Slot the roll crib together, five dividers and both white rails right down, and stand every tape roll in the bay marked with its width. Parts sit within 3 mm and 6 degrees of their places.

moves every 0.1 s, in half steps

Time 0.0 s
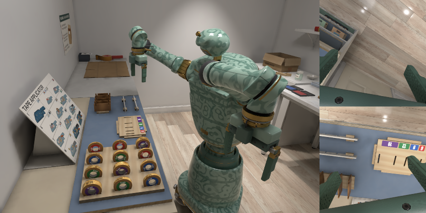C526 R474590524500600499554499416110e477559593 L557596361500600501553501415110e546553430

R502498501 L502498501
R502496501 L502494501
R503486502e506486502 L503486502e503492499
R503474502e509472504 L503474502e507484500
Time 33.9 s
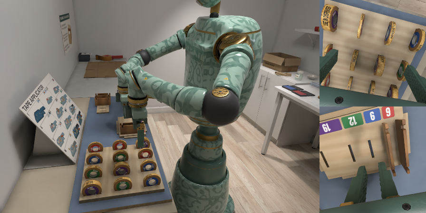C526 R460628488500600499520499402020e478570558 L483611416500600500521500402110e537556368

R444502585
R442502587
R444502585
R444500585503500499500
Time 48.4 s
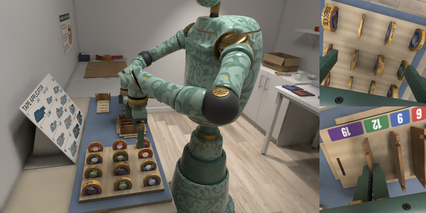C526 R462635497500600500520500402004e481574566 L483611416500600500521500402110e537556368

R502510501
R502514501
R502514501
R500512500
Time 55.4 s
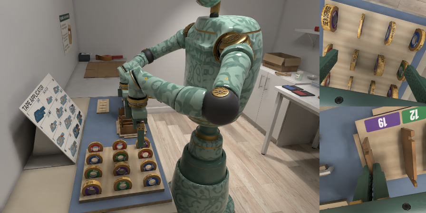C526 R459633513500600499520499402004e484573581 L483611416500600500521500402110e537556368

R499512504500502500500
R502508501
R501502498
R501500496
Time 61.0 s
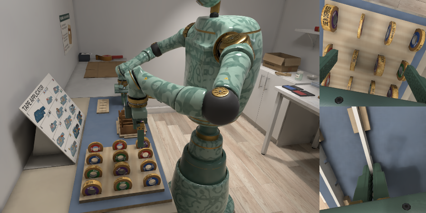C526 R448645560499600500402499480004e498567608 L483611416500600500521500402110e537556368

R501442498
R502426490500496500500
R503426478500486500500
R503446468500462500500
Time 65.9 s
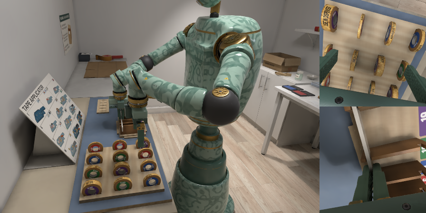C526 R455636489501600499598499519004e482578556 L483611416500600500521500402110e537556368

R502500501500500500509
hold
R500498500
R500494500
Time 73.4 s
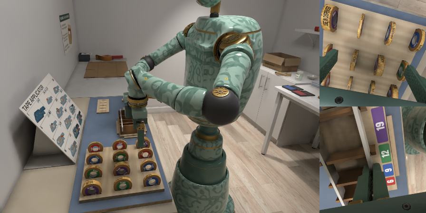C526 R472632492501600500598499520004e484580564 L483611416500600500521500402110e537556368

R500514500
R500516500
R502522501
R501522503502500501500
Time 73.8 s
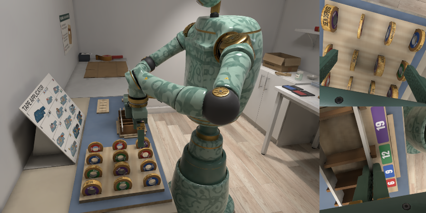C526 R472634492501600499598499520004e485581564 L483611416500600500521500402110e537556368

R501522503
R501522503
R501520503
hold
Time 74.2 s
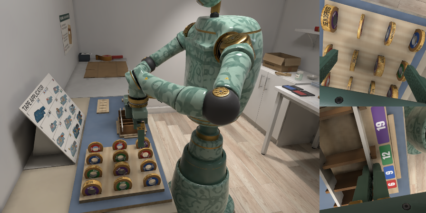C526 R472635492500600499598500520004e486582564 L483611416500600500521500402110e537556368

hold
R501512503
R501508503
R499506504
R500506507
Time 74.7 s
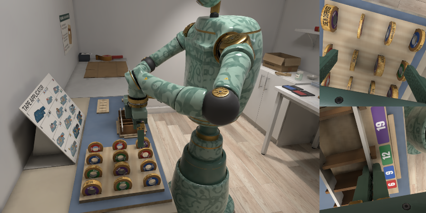C526 R472635492501600499598500520004e486582564 L483611416500600500521500402110e537556368

R499506509
hold
hold
hold
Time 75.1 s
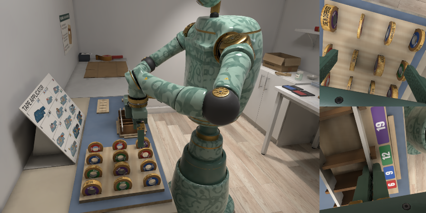C526 R472635493501600499598500520004e486582564 L483611416500600500521500402110e537556368

R499506509
R498506513
hold
hold
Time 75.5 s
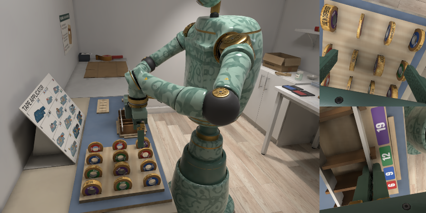C526 R472635493501600499598500520004e486582565 L483611416500600500521500402110e537556368

hold
R498506506
R499508504
R499510504
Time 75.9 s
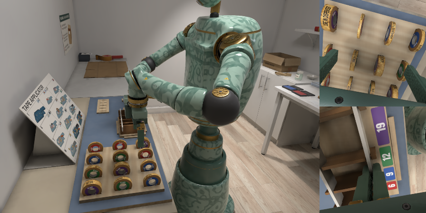C526 R472636493500600499598500520004e486582565 L483611416500600500521500402110e537556368

R501512503
hold
hold
hold
R501508503
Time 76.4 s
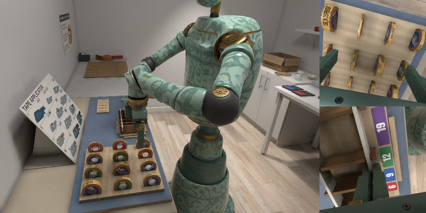C526 R472636493500600500598500520004e486582564 L483611416500600500521500402110e537556368

R501510503
R501512503
R502512501
hold
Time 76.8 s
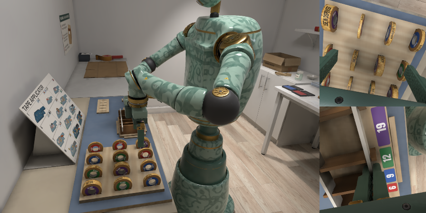C526 R472637493500600500598500520004e486582564 L483611416500600500521500402110e537556368

hold
R502504501500500500500
R502500501500500500510
R502500501500500500509
R500494500
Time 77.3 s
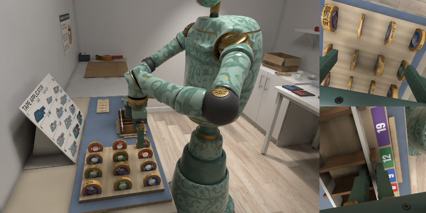C526 R472637493500600500598500520013e486583564 L483611416500600500521500402110e537556368

R500472500
R495452504
R470452516
R442462531
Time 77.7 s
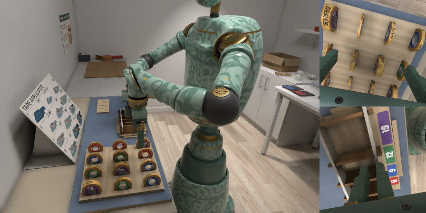C526 R468629495500600500598500520013e483578566 L483611416500600500521500402110e537556368

R424478540e490482518
R418488541502502501487e495490514
R437496532
R459496520
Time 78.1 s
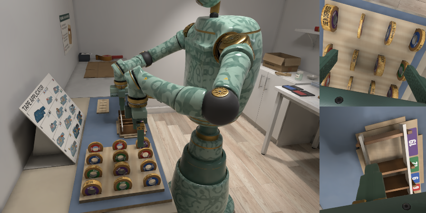C526 R454626502500600500598500519000e482575569 L483611416500600500521500402110e537556368

R480498511500500500500
hold
hold
hold
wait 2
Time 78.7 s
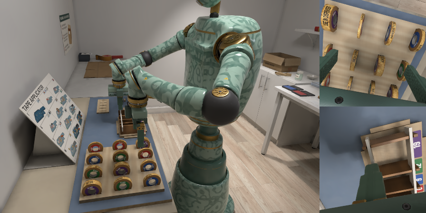C526 R452626503500600500598500519000e481574569 L483611416500600500521500402110e537556368

R500508500
R500518500
R503522499
R503522499
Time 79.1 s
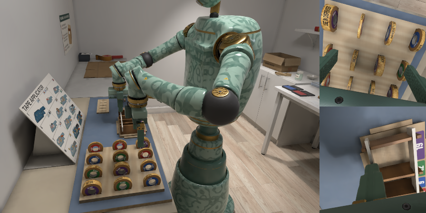C526 R452630503500600500598499519000e482576569 L483611416500600500521500402110e537556368

R500520500
R500518500
hold
R502508501
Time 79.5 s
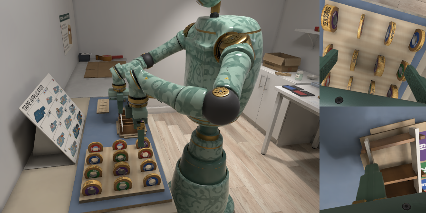C526 R452631503500600500598500519000e483577568 L483611416500600500521500402110e537556368

R502490501
R502470501
R500458500
R502464501
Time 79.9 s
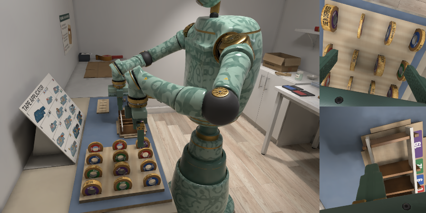C526 R452626503500600500598500519000e481574569 L483611416500600500521500402110e537556368

R502480501
hold
R500498500
hold
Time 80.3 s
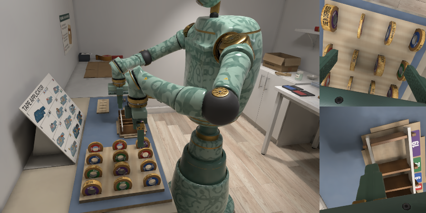C526 R452624503500600500598500519000e481573569 L483611416500600500521500402110e537556368

R502498504500502500530 L499500502500500500460
R499494529500518500500 L487510515500500500460
R497488557500538500500 L474520531500500500460
R497482585500554500500 L463530547500502500460
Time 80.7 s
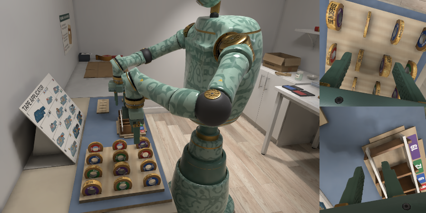C526 R451622511500600500600500501030e481572575 L479614420500600500521500402053e533558370

R497478603500566500500e520478587 L451538556500502500460
R496476607500572500500e528476590 L447542563499500502482
R496476607500572500500 L447540563499500502500
R498476608500572500500 L449538560
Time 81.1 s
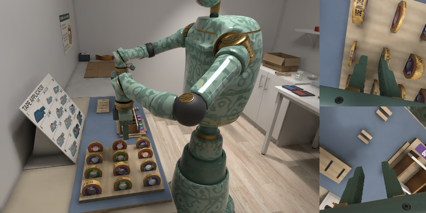C526 R450618531500600500590500456030e487566594 L469622432501600500520500402020e521565381

R498476608501570498500 L454534553499502502500
R498476608501570498500 L467526538
R498476608500570500500 L480516522
R499476604500570500500 L490508510
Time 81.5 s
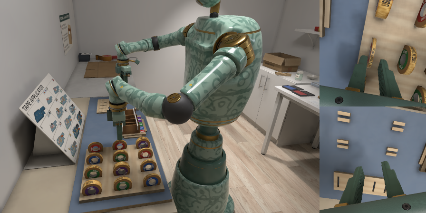C526 R450612558500600500550500413030e496558611 L461628441501600500519500402020e514569390

R499478597500566500500
R498484574501550498500
R499490548501532498500
R498494523
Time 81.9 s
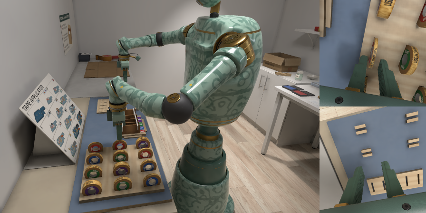C526 R449609572501600499519499402030e504552619 L461628441500600500519500402020e514569391

R502498508502504501500
hold
hold
L500508500
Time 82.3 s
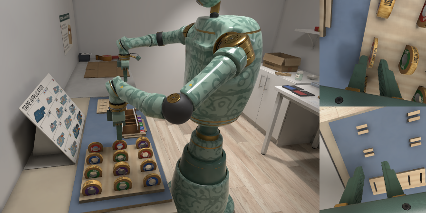C526 R450609572500600500519500402030e504552619 L461628441500600500519500402020e514569391

L500518500
R500498500 L500520500501500498500
L498514499
L500506500
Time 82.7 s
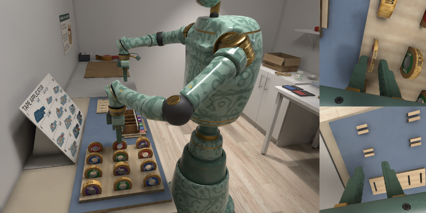C526 R449609572500600500519500402030e504552619 L461632441501600500519500402020e514571392

hold
hold
L501500498500500500487
hold
hold
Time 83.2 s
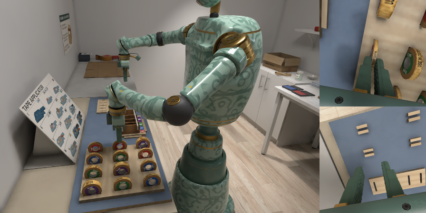C526 R449609572500600500519500402030e504552619 L461632441501600500519500402007e514571392

L500498500
hold
L500498500502500501497
hold
hold
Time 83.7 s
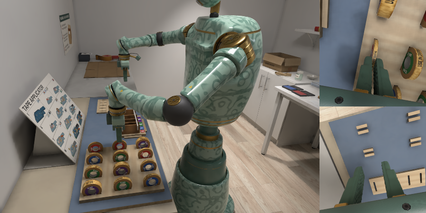C526 R449609572500600500519500402030e504552619 L461632441501600501520501402005e514571392

L502500501499500502507
hold
hold
L500472500
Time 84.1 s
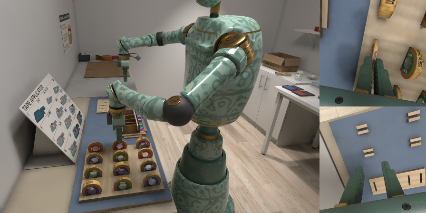C526 R449609572500600500519500402030e504552619 L461632441500600501519501402005e514572392

L502444501
L502422508
L504418522
L508438555499500497500
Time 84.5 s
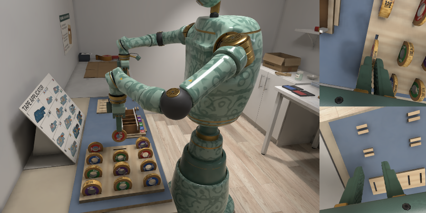C526 R449609572500600500519500402030e504552619 L461618443499600501519501402006e511564390

L514466585
L517486602500498500500e460500558
L518496605e463506564
L519500603e463504567
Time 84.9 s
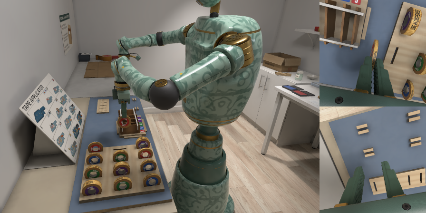C526 R449609572500600500519500402030e504552619 L465614463500600500520500402006e503562401

L517500595e469502566
L511502568e479504551
L508506542
L505506518
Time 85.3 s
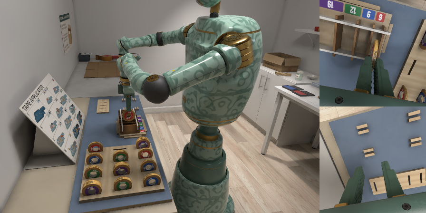C526 R449609572500600500519500402030e504552619 L467614478500600500520500402006e498563412

hold
L500498500
hold
L501500498
L503506495
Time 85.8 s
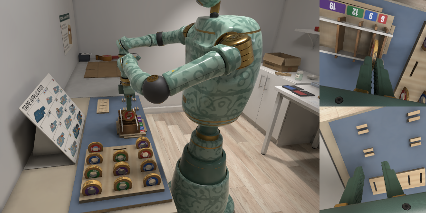C526 R449609572500600500519500402030e504552619 L467615479500600501520501402006e498563412

L504516491
L503526492
L502536497
L502546501
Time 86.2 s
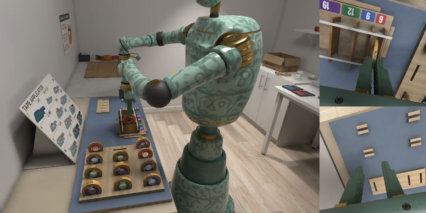C526 R449609572500600500519500402030e504552619 L468621478500600501520501402006e500566412

L501552503
L501540503
L501524503
L502510501
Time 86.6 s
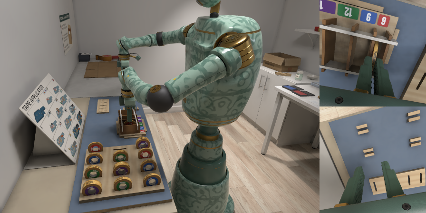C526 R449609572500600500519500402030e504552619 L468629478500600501520501402006e502571413

L500504500
hold
hold
hold
L500500500500502500510
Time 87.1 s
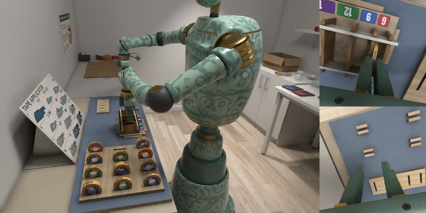C526 R449609572500600500519500402030e504552619 L468629478500600501520501402006e502572414

L500500500500502500504
hold
L503498499
L499488494500500500511
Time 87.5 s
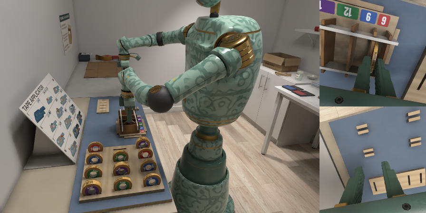C526 R449609572500600500519500402030e504552619 L468629478500600501520501402009e502572414

L489470485
L472470463
L454486436e508492471
L442498419e513500470
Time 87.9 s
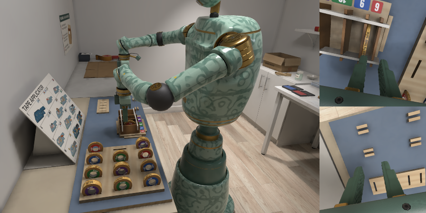C526 R449609572500600500519500402030e504552619 L463625473500600501519501402020e502569410

L438504411
L438506411
L438508413
L438510413
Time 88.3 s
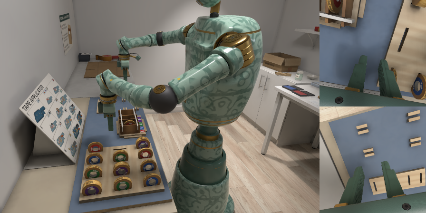C526 R449609572500600500519500402030e504552619 L448626452501600501520501402020e504568405

L440510417
L449510430
L464506453
L479502474497500501500
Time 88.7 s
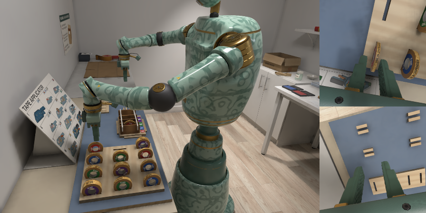C526 R449609572500600500519500402030e504552619 L437629437501600501520501402020e502567406

L492500490
L500500500499500502500
L502500501
hold
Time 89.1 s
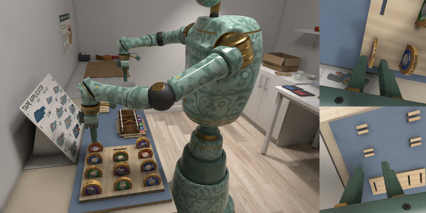C526 R449609572500600500519500402030e504552619 L436629436501600500520500402020e502567406

L500504500
L500514500
L503518499
L503514499
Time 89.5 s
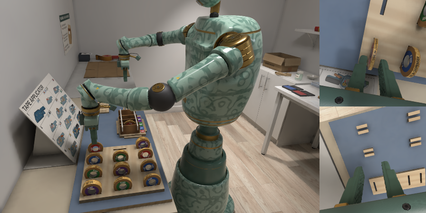C526 R449609572500600500519500402030e504552619 L436631436501600500520500402020e502568407

L500508500
L500504500499500502500
hold
hold
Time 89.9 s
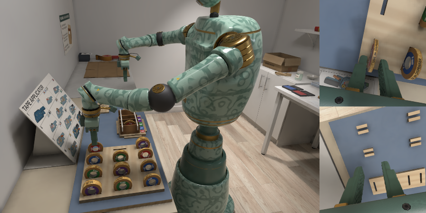C526 R449609572500600500519500402030e504552619 L436633436500600500520500402020e502568407

L500498500500500500486
hold
hold
hold
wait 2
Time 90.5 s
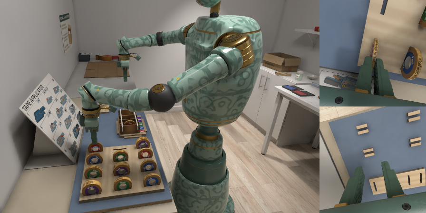C526 R449609572500600500519500402030e504552619 L436633436500600500520500402006e502568408

L502470501
L502440501
L505416503
L511412512
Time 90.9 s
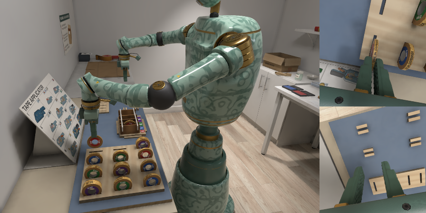C526 R449609572500600500519500402030e504552619 L437622436499600500520500402006e502564404

L531430539501500498500
L552458565
L565482582
L568494588
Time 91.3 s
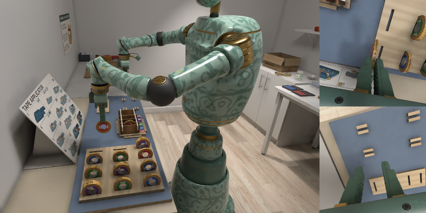C526 R449609572500600500519500402030e504552619 L446611448499600500520500402006e502560401

L571500591
L571500591
L569500587
L565502582
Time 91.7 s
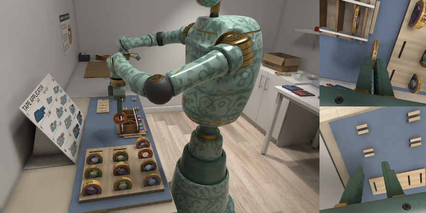C526 R449609572500600500519500402030e504552619 L461611466500600500520500402006e500560405

L549504563
L530506538
L513506516
hold
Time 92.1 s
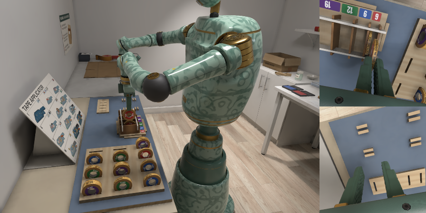C526 R449609572500600500519500402030e504552619 L468612475500600500520500402006e498560410

L502500501
hold
hold
L501506498500498500500
L500518500
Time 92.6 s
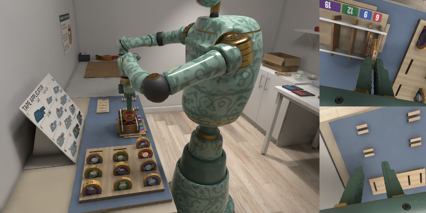C526 R449609572500600500519500402030e504552619 L468614476500600500520500402006e498561410

L500536500
L502548501e512538508
L502552501499500502500e513540509
L502548501e512534511
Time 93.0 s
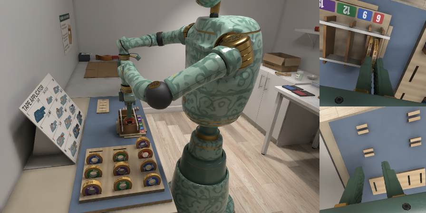C526 R449609572500600500519500402030e504552619 L468624476500600499521499402006e500567411

L501534503
L501520503500500500500
L500510500
L500506500
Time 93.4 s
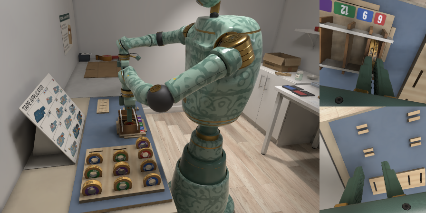C526 R449609572500600500519500402030e504552619 L468628476500600499521499402006e502571412

hold
hold
hold
L503498499500500500510
L503498499500500500504
